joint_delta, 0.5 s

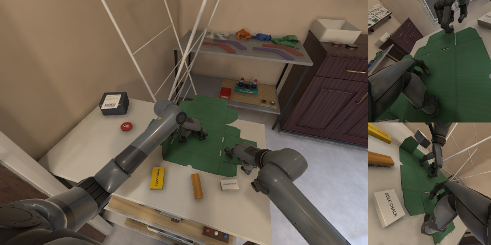R joints 12 38 -37 122 29 -58 1, 512 -72 828, 20 2 -98, 63 76 14, 25, tips 17 18 107, 27 75 109, 6 44 75, -13 40 67. L joints 22 23 -19 97 47 -75 -26, 588 126 806, 0 -1 -100, -57 82 -1, 35, tips 17 -11 110, 27 -81 112, 6 -44 75, -13 -40 67. Torso joints 626. Base. Head 17 45. Camera 124 24 1384, 68 21 -70, 29 -96 0

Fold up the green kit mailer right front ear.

R507497499490506500498499t500500500i500500500m500499500r500500500 L497497495482498512492499t501499503i500499502m500500500r500500499 T499 B500500500
